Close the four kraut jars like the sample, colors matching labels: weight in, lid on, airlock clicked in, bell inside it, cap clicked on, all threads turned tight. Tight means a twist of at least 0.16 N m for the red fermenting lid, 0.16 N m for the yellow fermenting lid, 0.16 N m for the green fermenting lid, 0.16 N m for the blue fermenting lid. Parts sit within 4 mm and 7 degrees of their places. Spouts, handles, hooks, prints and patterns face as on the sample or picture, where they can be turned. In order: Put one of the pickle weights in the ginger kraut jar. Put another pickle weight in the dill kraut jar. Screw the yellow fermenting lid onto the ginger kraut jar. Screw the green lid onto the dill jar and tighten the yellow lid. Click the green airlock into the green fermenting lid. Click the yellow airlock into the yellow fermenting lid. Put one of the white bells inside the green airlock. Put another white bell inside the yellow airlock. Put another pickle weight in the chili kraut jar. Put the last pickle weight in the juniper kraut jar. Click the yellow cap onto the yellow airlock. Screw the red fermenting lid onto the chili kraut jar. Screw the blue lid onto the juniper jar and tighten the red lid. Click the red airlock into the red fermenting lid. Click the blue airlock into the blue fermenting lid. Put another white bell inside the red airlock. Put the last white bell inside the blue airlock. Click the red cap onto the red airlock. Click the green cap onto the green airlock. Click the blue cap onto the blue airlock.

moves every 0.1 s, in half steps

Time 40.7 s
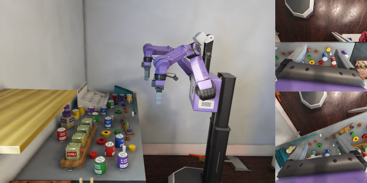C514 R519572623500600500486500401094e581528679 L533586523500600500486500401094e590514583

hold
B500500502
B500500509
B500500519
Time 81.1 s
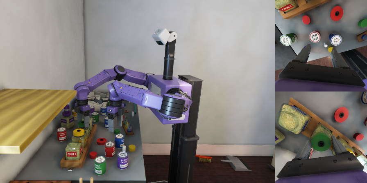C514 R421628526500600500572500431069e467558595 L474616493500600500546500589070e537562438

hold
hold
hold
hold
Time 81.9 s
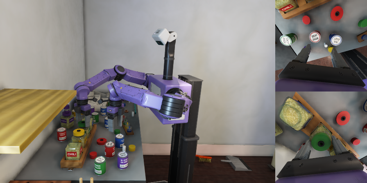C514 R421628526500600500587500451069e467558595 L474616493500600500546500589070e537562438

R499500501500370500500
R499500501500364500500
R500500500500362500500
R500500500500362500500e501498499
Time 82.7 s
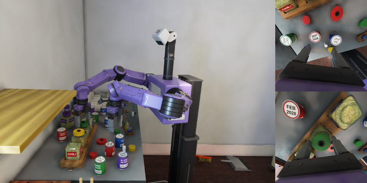C514 R421628526500600500546500589069e466559595 L474616493500600500546500589070e537562438

R500500500500362500500
R500500500500364500500
R500500500500380500500
R500500500500402500483
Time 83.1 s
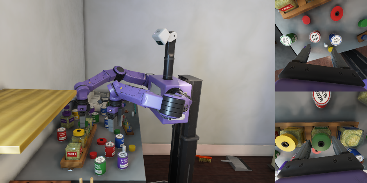C514 R421628526500600500470500595069e466560596 L474616493500600500546500589070e537562438

R501500501500438500500
R501500501500468500500
hold
R501500501500502500500
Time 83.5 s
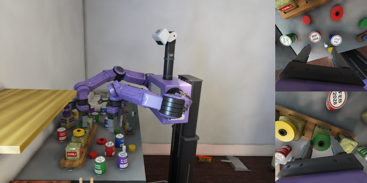C514 R421628526500600500445500584059e466560596 L474616493500600500546500589070e537562438

R500500500500530500500
R500502500500562500504
R500502500500596500500
R500502500500618500500
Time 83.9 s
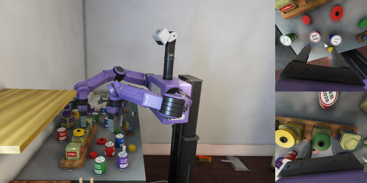C514 R421628526500600500472500596059e466560596 L474616493500600500546500589070e537562438

R500502500500632500500
R500502500500636500500e504494499
R500502500500638500500
R500502500500638500500
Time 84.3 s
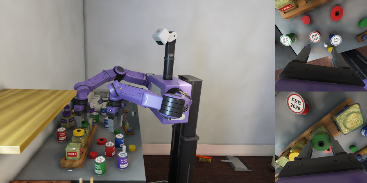C514 R421628526500600500548500588059e466559595 L474616493500600500546500589070e537562438

R500502500500638500500
R500502500500638500500
R500502500500640500500
R500502500500638500500
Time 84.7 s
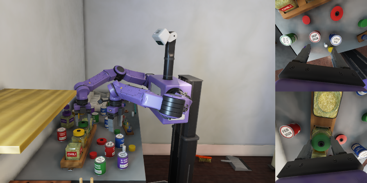C514 R421628526500600500597500525059e466559595 L474616493500600500546500589070e537562438

R500502500500626500500
R499502499500612500500e505494493
R499502499500596500500
R497502500501582501500
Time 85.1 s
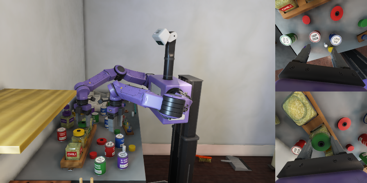C514 R421628526500600500591500459059e467558595 L474616493500600500546500589070e537562438

R497502500501568501500
R497502500500554500500
R497502500500538500500
hold
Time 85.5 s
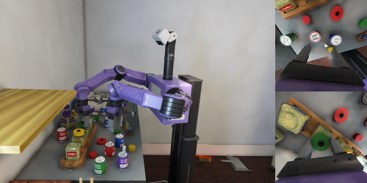C514 R421628526500600500573500432060e467558594 L474616493500600500546500589070e537562438

hold
hold
hold
R500500500500504500510
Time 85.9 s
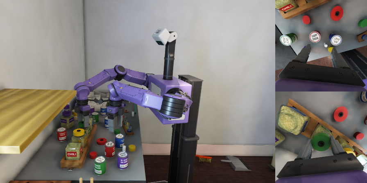C514 R421628526500600500572500430059e467558594 L474616493500600500546500589070e537562438

R500500497500504500511
hold
R501496499
R501486501
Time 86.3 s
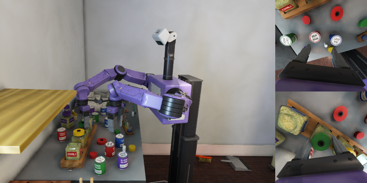C514 R421628526500600500571500429070e467558594 L474616493500600500546500589070e537562438

R498472504
R498454510500498500500
R501444518 L500500503500500500479
R505446547500492500500 L502502514500494500500
